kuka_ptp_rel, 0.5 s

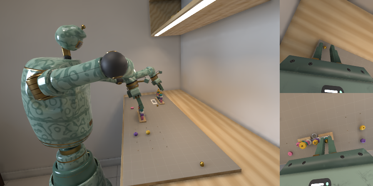R joints 113 20 -104 113 -127 92 64, 470 -40 103, 30 1 -96, 5 -100 0, 12. L joints 70 42 -35 54 71 -87 -143, 690 499 64, 48 12 -87, 24 -97 0, 24. Torso joints 273. Base. Camera 443 -842 391, 3 97 -25, 100 -5 -8

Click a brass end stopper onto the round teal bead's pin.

R: PTP_REL {A1 1.46, A2 0.33, A3 0.99, A4 0.41, A5 1.29, A6 1.10, A7 -0.80}
R: GRIP(0.0)
L: PTP_REL {A1 -0.27, A2 0.31, A3 0.07, A4 0.77, A5 0.17, A6 -0.27, A7 0.43}
